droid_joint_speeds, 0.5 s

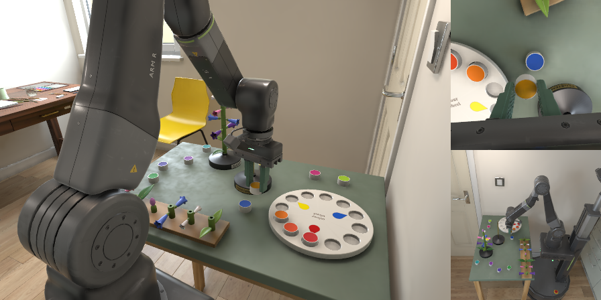R joints -1 34 105 1 42 10, 458 -58 875, 0 1 -100, 17 98 1, 31. Torso joints 435. Base. Camera -90 -311 1258, 77 48 -43, 51 -86 -3

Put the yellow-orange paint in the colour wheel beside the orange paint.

[0.27, 0.14, -0.14, 0.00, -0.01, -0.27, 0.75, 0.000, 0.000, 0.000, 0.000]
